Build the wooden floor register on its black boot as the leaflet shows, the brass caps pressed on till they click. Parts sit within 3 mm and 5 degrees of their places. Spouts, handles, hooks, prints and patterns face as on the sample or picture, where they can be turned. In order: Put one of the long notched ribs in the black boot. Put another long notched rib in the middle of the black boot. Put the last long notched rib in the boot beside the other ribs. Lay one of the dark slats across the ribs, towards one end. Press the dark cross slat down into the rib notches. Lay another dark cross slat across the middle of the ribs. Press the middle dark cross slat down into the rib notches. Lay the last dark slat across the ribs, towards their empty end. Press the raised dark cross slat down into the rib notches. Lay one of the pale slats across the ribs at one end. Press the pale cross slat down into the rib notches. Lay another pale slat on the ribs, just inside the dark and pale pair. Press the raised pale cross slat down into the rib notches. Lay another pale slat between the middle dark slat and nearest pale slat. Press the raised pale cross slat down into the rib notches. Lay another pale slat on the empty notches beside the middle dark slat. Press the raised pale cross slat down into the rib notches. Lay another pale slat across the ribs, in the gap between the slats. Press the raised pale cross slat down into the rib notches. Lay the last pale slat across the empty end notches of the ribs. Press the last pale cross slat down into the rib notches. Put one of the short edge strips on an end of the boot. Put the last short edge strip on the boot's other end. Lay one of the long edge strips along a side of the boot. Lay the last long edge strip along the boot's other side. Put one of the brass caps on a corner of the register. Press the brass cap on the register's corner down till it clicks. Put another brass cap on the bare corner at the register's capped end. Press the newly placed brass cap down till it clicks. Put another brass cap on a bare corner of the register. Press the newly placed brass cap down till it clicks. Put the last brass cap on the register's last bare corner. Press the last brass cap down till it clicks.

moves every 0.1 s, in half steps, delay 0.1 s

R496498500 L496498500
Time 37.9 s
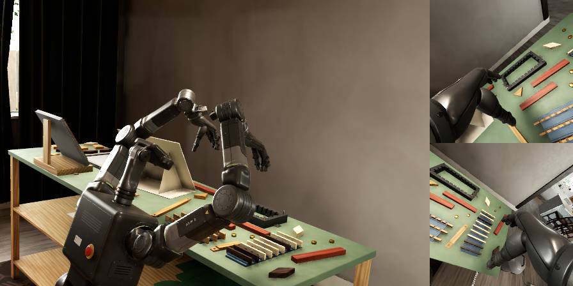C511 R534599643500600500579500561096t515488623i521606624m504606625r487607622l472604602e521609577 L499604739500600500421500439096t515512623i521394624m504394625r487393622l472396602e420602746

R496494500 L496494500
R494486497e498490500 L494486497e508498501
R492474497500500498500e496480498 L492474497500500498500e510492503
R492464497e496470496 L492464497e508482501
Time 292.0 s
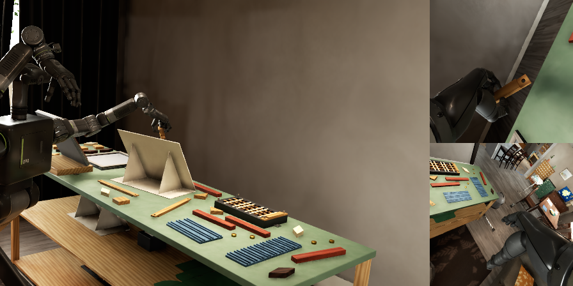C511 R377555655500600500595500468096t515488623i521606624m504606625r487607622l472604602e314567633 L436623915502596528403509477010t518471607i518437608m506455562r490457556l478458550e344615882

hold
Le491486505
Re498498500 Le490484503
hold
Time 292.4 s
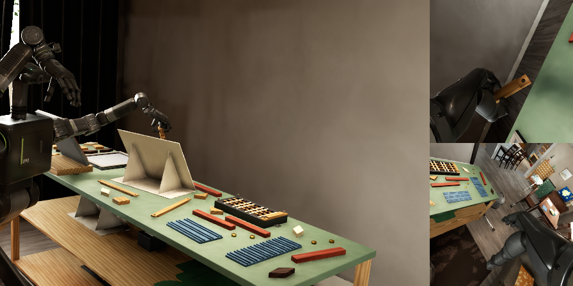C511 R377554655500600500595500468096t515488623i521606624m504606625r487607622l472604602e313566632 L436623915502596528403509477010t518471607i518437608m506455562r490457556l478458550e343612883

Re500502502 Le492486503
hold
Re500498502 Le492482501
hold
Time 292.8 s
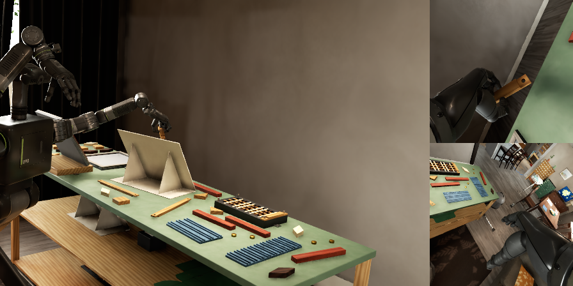C511 R377555655500600500595500468096t515488623i521606624m504606625r487607622l472604602e313566633 L436623915502596528403509477010t518471607i518437608m506455562r490457556l478458550e341610883

Le490482501
Re504502500 Le490480501
Le490476501
Le492482499
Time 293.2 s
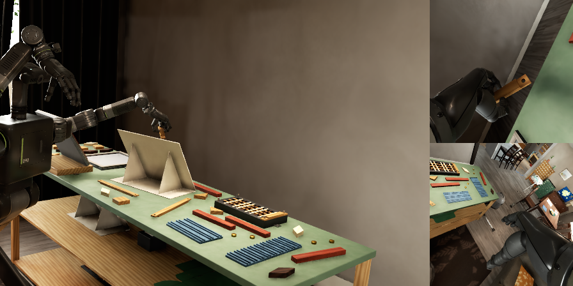C511 R377555655500600500595500468096t515488623i521606624m504606625r487607622l472604602e313567633 L436624915502596528403509477010t518471607i518437608m506455562r490457556l478458550e339605884

Le490476499
Le490474499
Le490470499
Le490470499
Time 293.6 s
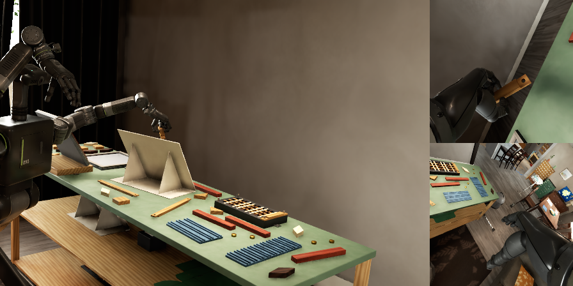C511 R377554655500600500595500468096t515488623i521606624m504606625r487607622l472604602e314566633 L436623915502596528403509477010t518471607i518437608m506455562r490457556l478458550e338600883

Le492474497
hold
hold
hold
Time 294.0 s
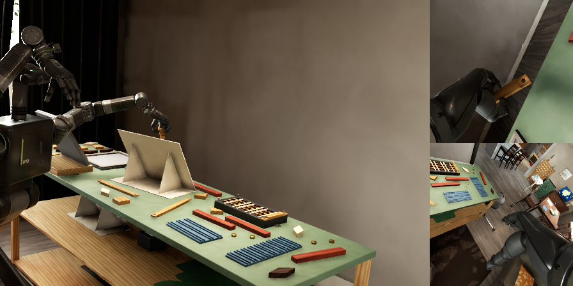C511 R377555655500600500595500468096t515488623i521606624m504606625r487607622l472604602e314567633 L436623915502596528403509477010t518471607i518437608m506455562r490457556l478458550e337597883

hold
hold
B501499500
B505497500
B512493500
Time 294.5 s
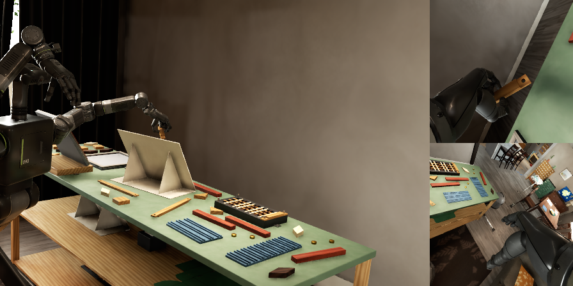C511 R377554654500600500595500468096t515488623i521606624m504606625r487607622l472604602e314567632 L436623915503596528403509477010t518471607i518437608m506455562r490457556l478458550e337597882

B521488501
B529484501
B535480501
B542476500
